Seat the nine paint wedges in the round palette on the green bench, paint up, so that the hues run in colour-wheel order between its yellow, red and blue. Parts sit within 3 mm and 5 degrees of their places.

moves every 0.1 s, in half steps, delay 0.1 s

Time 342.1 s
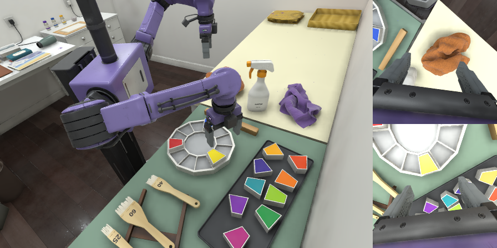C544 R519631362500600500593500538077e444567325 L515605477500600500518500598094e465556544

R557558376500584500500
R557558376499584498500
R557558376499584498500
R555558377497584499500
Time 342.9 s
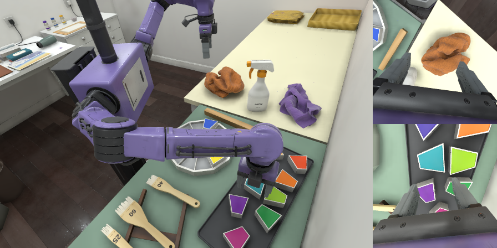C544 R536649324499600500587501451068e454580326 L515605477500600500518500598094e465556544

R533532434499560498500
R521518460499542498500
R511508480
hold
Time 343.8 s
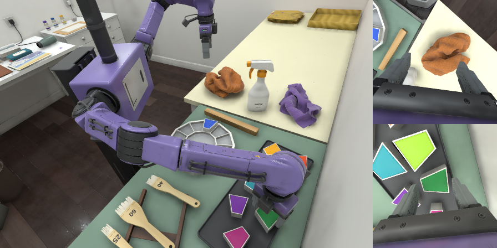C544 R543656311500600500561500421068e462588330 L515605477500600500518500598094e465556544

R501536502
R501538502
R500530500
R500522500
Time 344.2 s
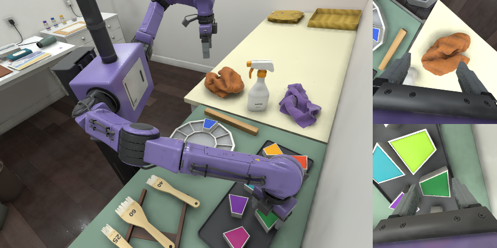C544 R543660311500600500561500421068e463590330 L515605477500600500518500598094e465556544

R500514500
hold
hold
R500500500500500500485
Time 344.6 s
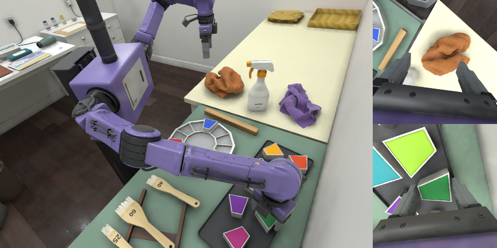C544 R543663311500600500561500421068e463592330 L515605477500600500518500598094e465556544

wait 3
R500500500500500500494
hold
hold
R500488500
R500474500
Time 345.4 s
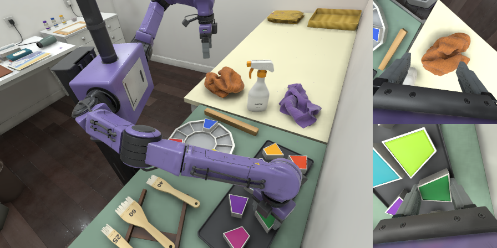C544 R543663311500600500561500421058e463592330 L515605477500600500518500598094e465556544

R501450502
R499432505500498500500
R494420522500490500500
R488420542500480500500
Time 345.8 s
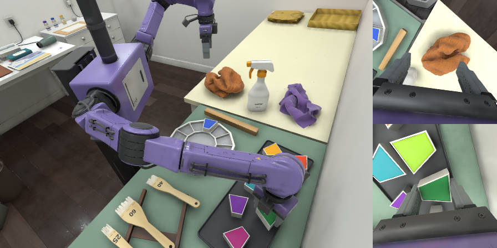C544 R543655312500600500562500422058e462588330 L515605477500600500518500598094e465556544

R478434578500466500500
R469452613500458500500
R461472643500452500500
R455484661500448500500
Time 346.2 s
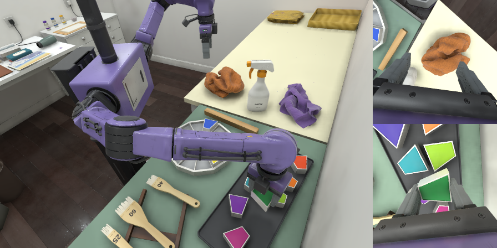C544 R539646326500600500576500435058e456579328 L515605477500600500518500598094e465556544

R454494671500446500500
R453498673500446500500
R453502676501446502500e501470518
R453506676501446502500
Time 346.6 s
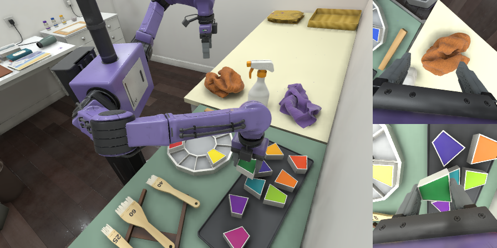C544 R533646348501600499590499456058e453575327 L515605477500600500518500598094e465556544

R453510676501446502500
R452516672501446502500
R457520655503448501500
R462522633503452501500
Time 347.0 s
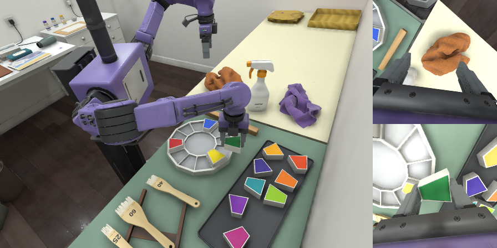C544 R526647374500600499599500483058e456572332 L515605477500600500518500598094e465556544

R473518597502462499500
R484514563502474499500
R490510534500484500500
hold
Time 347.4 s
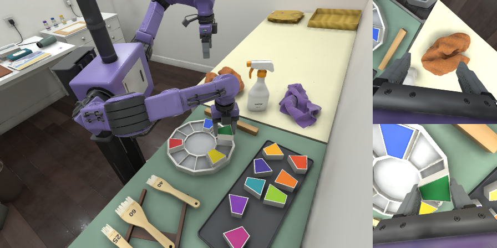C544 R522650389500600500600500502058e460571337 L515606477500600500518500598094e465556544

hold
hold
hold
R500514500
R500530500
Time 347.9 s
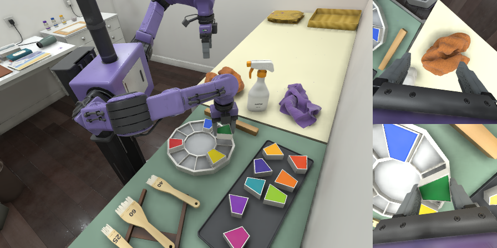C544 R522651390500600500600500505058e461572338 L515606477500600500518500598094e465556544

R500544500502500499500
R500546500
R500540500
R500530500
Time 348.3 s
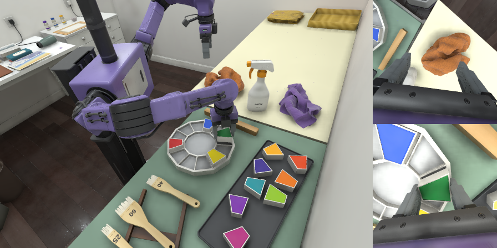C544 R522656390500600500600500505058e462574337 L515606477500600500518500598094e465556544

R498520501
R498512501500500500510
R500506500500500500509
hold
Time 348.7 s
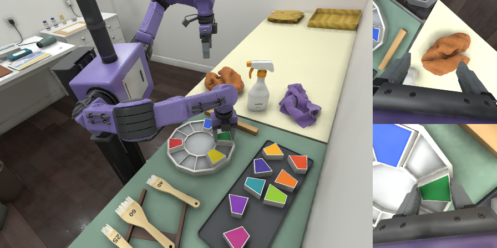C544 R522660390500600500600500505058e463576337 L515606477500600500518500598094e465556544

hold
hold
hold
hold
hold
